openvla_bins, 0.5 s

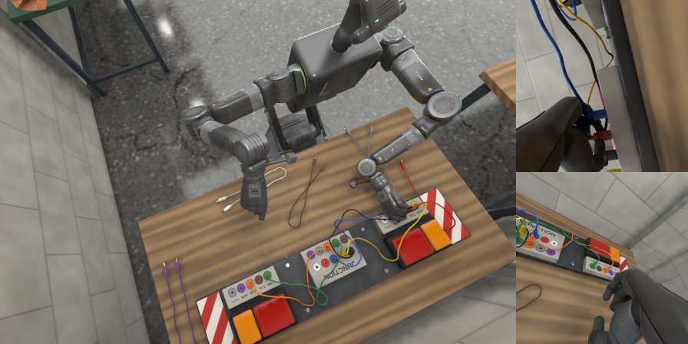R 9 100 745, 4 31 95, 2 95 -31, 15, tips 17 26 107, 17 68 108, 6 43 74, -10 40 66, -22 39 59. L 549 150 868, 91 39 16, 26 -81 53, 0, tips 13 -36 106, 18 -57 108, 7 -45 63, -10 -44 55, -22 -42 51. Base. Camera 1781, -4 -31 -95

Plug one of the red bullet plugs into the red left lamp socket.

128 128 128 128 128 128 39 128 128 128 128 128 128 128 128 128 128 128 128 128 128 128 128 129 130 128 123 131 1 128 128 128 128 128 128 128 128 128 128 128 128 128 128 128 128 128 128
